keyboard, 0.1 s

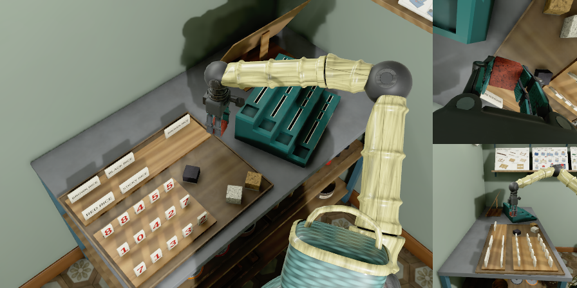R 1 1189 987, -1 100 0, -44 -1 -90, 49. Base. Camera 1337, 0 80 60, 100 0 0

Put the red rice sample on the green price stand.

> d14 r11 w10 x9
